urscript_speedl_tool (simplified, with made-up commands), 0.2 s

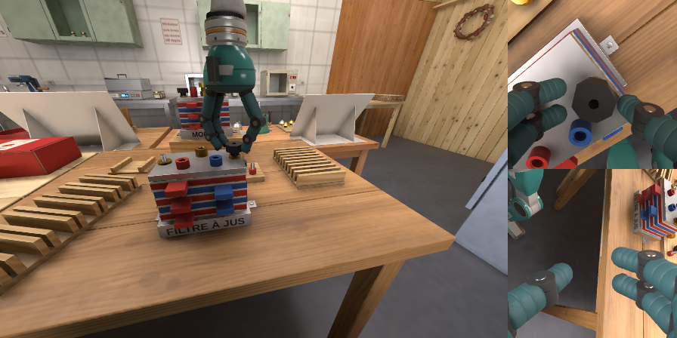R 285 -28 -29, -69 68 25, -28 -57 77, 30, tips 0 -24 145, 12 23 147, -12 23 146. L -39 98 307, 0 100 0, 88 0 -48, 38, tips 0 28 145, 12 -27 146, -12 -27 146. Base. Head 28 27. Camera 253, 0 45 89, 100 0 0

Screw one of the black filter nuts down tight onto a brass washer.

right: speedl(in_tool([0.000, 0.000, 0.000, 0.00, 0.00, 0.00]), a=5)
right: rq_move(194)
right: set_thumb([0.000, 0.000, 0.000])
right: set_index([0.000, 0.000, 0.000])
right: set_middle([0.000, 0.000, 0.000])
left: speedl(in_tool([0.001, 0.002, 0.002, -0.01, 0.02, -2.02]), a=5)
left: rq_move(177)
left: set_thumb([0.000, 0.000, 0.000])
left: set_index([0.000, 0.000, 0.000])
left: set_middle([0.000, 0.000, 0.000])
set_base([0.000, 0.000, 0.00])
set_head([0.00, 0.00])
